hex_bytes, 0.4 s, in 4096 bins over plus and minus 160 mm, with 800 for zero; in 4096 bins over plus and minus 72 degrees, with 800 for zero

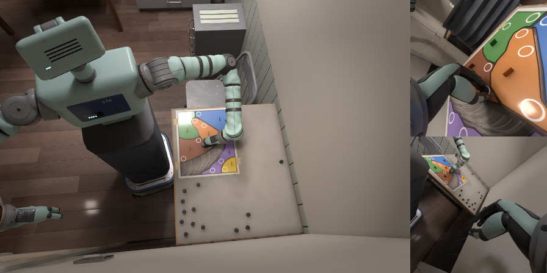R -437 778 40, 1 100 0, 100 -1 4, 15, tips 13 25 105, 18 53 105, 3 54 105. L 69 1118 393, -1 100 0, 98 1 20, 15, tips 13 -24 105, 20 -53 106, 5 -52 105. Base. Camera 1137, 4 93 36, 100 -4 0

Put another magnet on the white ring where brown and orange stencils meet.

800800800800800800CF6800800800800800800800800800800800800800800800B0B7FE82D8018017BE8017FE7C8800800800800
